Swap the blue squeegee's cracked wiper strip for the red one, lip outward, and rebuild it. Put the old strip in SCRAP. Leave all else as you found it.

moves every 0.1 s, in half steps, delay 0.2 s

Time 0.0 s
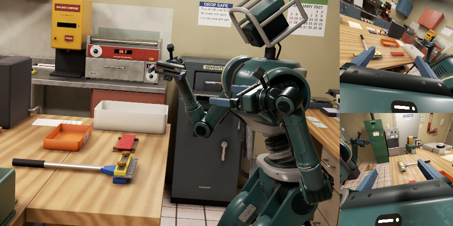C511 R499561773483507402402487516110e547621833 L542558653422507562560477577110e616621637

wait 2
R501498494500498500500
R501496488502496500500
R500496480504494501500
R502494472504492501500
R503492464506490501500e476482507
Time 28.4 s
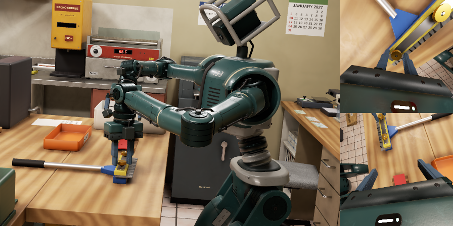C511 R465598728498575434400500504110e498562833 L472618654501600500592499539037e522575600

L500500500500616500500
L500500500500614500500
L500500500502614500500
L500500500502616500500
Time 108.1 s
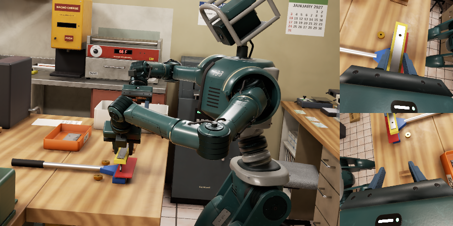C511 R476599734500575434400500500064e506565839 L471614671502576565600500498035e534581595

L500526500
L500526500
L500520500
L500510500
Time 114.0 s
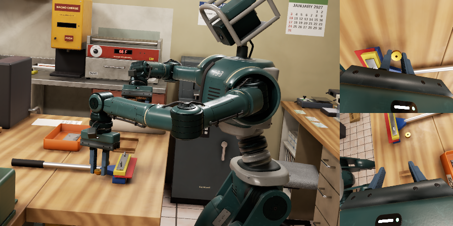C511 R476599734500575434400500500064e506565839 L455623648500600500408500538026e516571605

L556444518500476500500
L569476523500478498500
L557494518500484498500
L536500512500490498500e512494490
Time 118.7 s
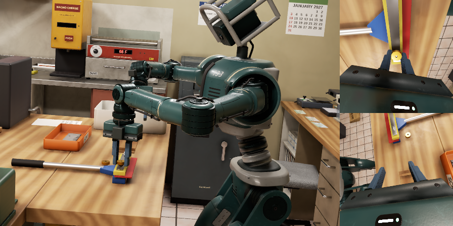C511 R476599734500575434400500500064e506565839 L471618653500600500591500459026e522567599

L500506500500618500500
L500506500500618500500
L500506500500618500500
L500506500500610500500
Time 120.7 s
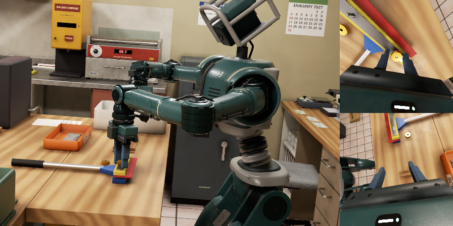C511 R476599734500575434400500500064e506565839 L471619654500600500560500420037e522567599

L500500500500384502500e500496500
L500498500500386500500
L500498500500384500500
L500500500500386500500
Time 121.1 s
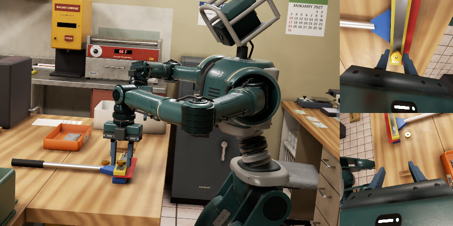C511 R476599734500575434400500500064e506565839 L471619654499600500600500495037e522567599

L500500500500386500500
L500500500500384500500
L500500500500384500500
L500500500500386500500e500498500
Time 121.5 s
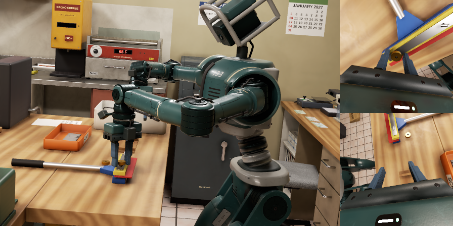C511 R476599734500575434400500500064e506565839 L471619654500600500568500573037e522568599

L500500500500384500500
L500500500500386502500
L500500500500384500500
L500498500500384500500
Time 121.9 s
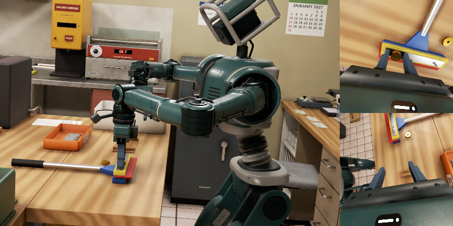C511 R476599734500575434400500500064e506565839 L471619654500600500488500599037e522568599

L500500500500386500500
L500500500500384500500e498498502
L500500500500386500500
L500500500500384500500
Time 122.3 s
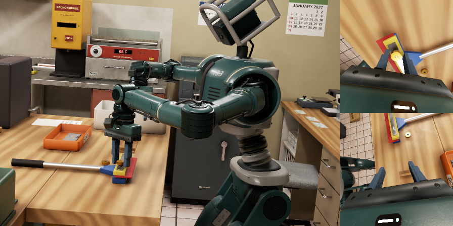C511 R476599734500575434400500500064e506565839 L471619654500600500416500555037e522570600

L500500500500410500482
L500500500500458500500
hold
hold
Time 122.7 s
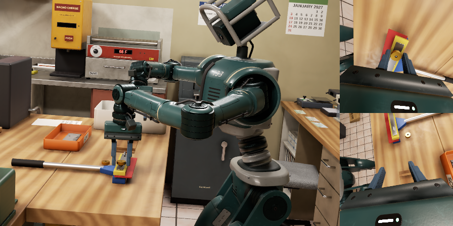C511 R476599734500575434400500500064e506565839 L471619654500600500401500486029e522570600

L500500500500526500500
L500500500500572500500
L500500500500604500490
L500500500500614500500
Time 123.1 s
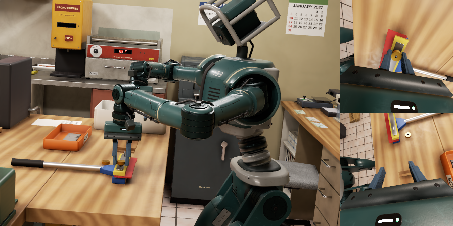C511 R476599734500575434400500500064e506565839 L471619654500600500400500499026e522570600

L500500500500616500500e500490498
L500500500500616500500
L500500500500614500500
L500500500500616500500
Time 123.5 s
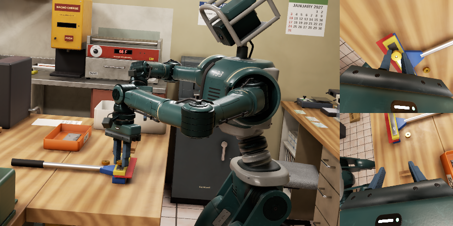C511 R476599734500575434400500500064e506565839 L471619654500600500434500575026e522569599

L500500500500616500500
L500500500500616500500
L500500500500614500500
L500500500500614500500e498490502
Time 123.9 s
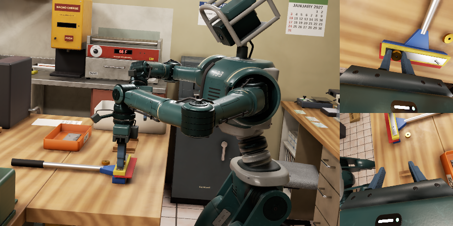C511 R476599734500575434400500500064e506565839 L471619654500600500515500599026e522568599

L500500502500614500500
L500500502500614500500
L500500500500616500500
L500500500500618500500
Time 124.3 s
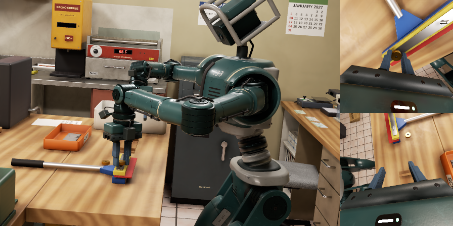C511 R476599734500575434400500500064e506565839 L471619654500600500585500553026e522567599

L500500500500614500500
L500500500500614500500
L500500500500614500500
L500500500500616500500e498494502
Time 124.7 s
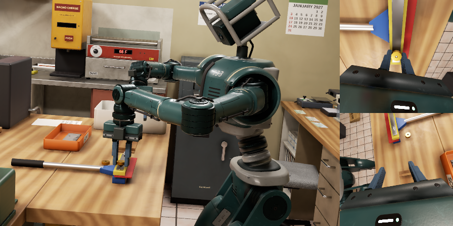C511 R476599734500575434400500500064e506565839 L471619654500600500595500468026e522567599

L500500500500616500500
L500500500500614500500
L500500500500616500500
L500500500500616500500
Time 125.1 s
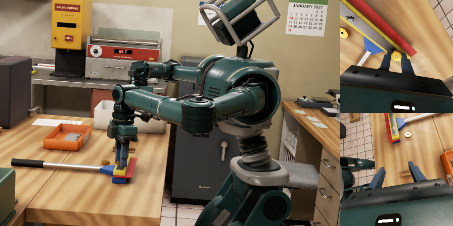C511 R476599734500575434400500500064e506565839 L471619654500600500537500407026e522566599

L500500500500590500500e498492502
L500500500500544500500
hold
hold
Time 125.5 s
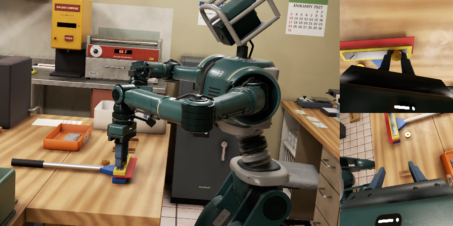C511 R476599734500575434400500500064e506565839 L471619654500600500466500406026e522566599

L500500500500500500511
hold
hold
hold
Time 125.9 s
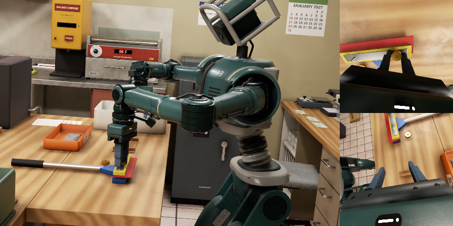C511 R476599734500575434400500500064e506565839 L471619654500600500464500407032e522565599

L500500500500492500500
L500500500500452500500
L500500500500408500500
L500500500500388500500
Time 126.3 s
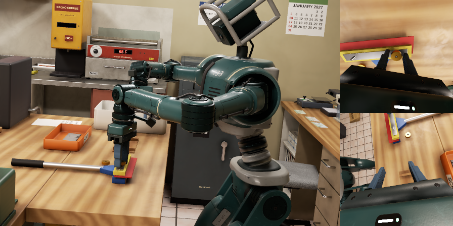C511 R476599734500575434400500500064e506565839 L471619654500600500471500404037e522565599

L500500500500386500500
L500500500500386500500
L500500500500386500500e500500500
L500500500500384500500
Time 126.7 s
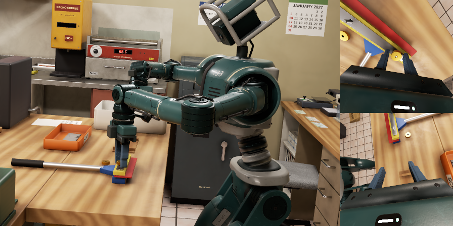C511 R476599734500575434400500500064e506565839 L471619654500600500551500414037e522567599

L500500500500386500500
L500500500500384500500
L500500500500384500500
L500500500500386500500e498496502
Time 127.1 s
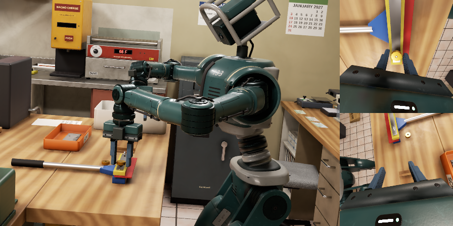C511 R476599734500575434400500500064e506564839 L471619654500600500599500484037e522567599

L500500500500386500500
L500498500500386502500
L500500500500386500500
L500500500500384500500
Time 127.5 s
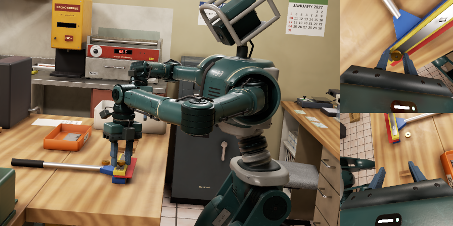C511 R476599734500575434400500500064e506565839 L471619654500600500576500565037e522567599

L500500500500386500500
L502500500500384500500
L500500500500386500500e498498502
L500500500500386500500
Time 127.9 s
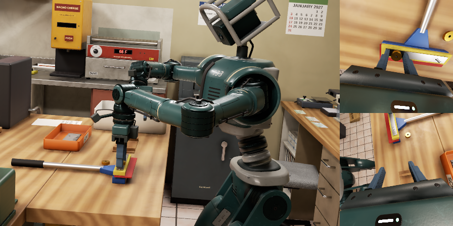C511 R476599734500575434400500500064e506565839 L471619654500600500498500600037e522569599

L500500500500386500500
L500500500500386500500
L500498500500384500500
L500500500500384500500
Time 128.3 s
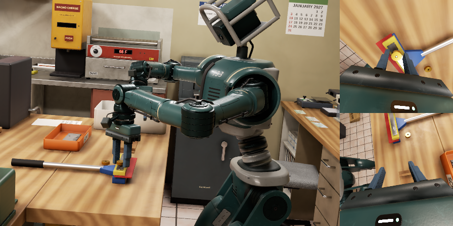C511 R476599734500575434400500500064e506565839 L471619654500600500423500564037e522569599

L500500500500394500482e500500500
L500500500500434500500
L500500500500476500500
hold
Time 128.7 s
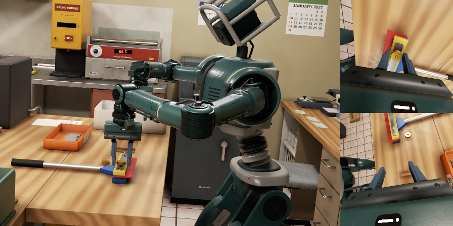C511 R476599734500575434400500500064e506565839 L471618654500600500401500488029e522570600

L500502500500508500500
L500502500500550500500
L500502500500594500490
L500502500500612500500
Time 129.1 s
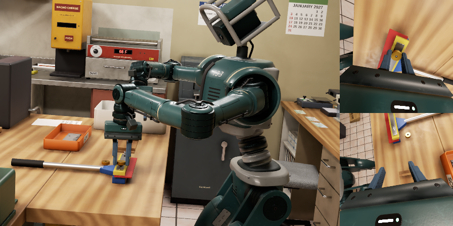C511 R476599734500575434400500500064e506565839 L471618654500600500400500491027e522570599

L500502500500616500500
L500502500500616500500e500488498
L500502500500614500500
L500502500500614500500
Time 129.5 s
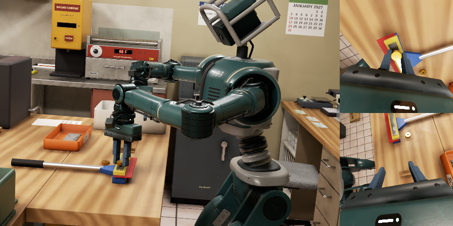C511 R476599734500575434400500500064e506565839 L471618654500600500426500568026e522570599

L500502500500616500500
L500502500500616500500
L500502500500614500500
L500502500500616500500
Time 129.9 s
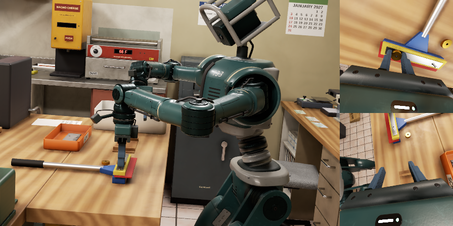C511 R476599734500575434400500500064e506565839 L471619654500600500504500600026e522568599

L500502500500616500500
L500502500500616500500
L500502500500614500500e498492502
L500502500500614500500
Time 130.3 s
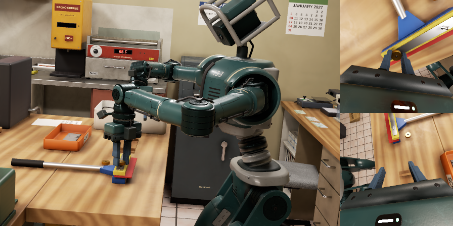C511 R476599734500575434400500500064e506565839 L471619654500600500580500561026e522568599

L500502500500616500500
L500502500500616500500
L500502500500616500500
L500502500500616500500
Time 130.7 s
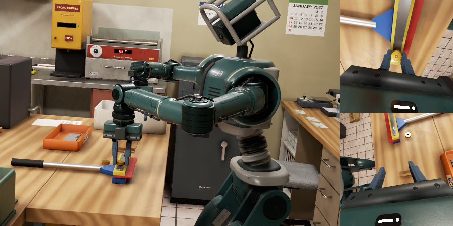C511 R476599734500575434400500500064e506565839 L471619654500600500598500478026e522567599

L500502500500616500500
L500502500500614500500
L500502500500614500500e503492496
L500502500500614500500
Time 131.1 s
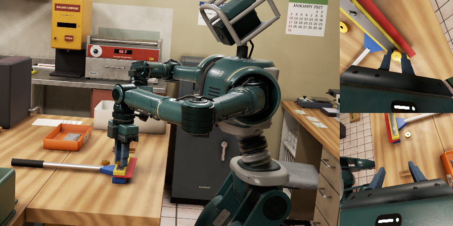C511 R476599734500575434400500500064e506565839 L471619654500600500546500411026e522567599

L500502500500608500500
L500502500500568500500
hold
hold
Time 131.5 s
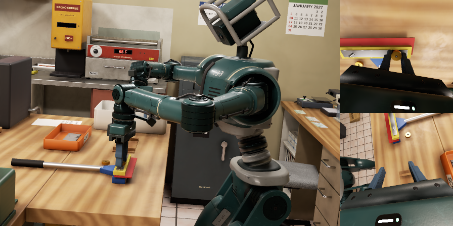C511 R476599734500575434400500500064e506565839 L471619654500600500468500405026e522566599

L500502500500500500500
hold
L500502500500500500511
hold
hold
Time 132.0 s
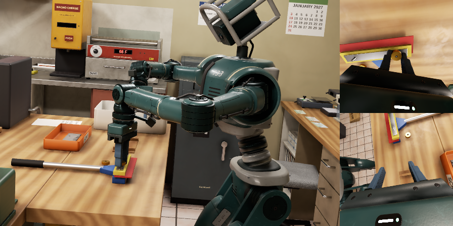C511 R476599734500575434400500500064e506565839 L471619654500600500464500407027e522566599

hold
L500500500500490500500
L500500500500450500500
L500500500500408500500
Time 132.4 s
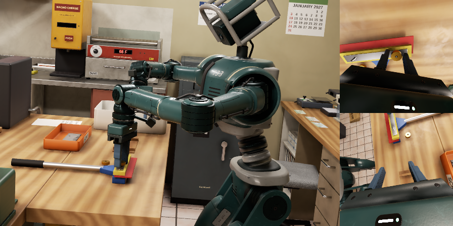C511 R476599734500575434400500500064e506565839 L471619654500600500465500406037e522566599

L500500500500390500500
L500500500500386500500e500500500
L500498500500384500500
L500498500500384502500
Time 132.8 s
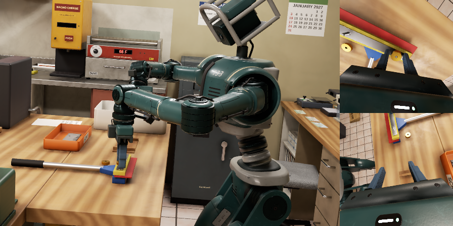C511 R476599734500575434400500500064e506565839 L471619654500600500531500405037e522567599

L500500500500386502500
L500500500500386500500e498498502
L500500500500384500500
L500500500500384500500
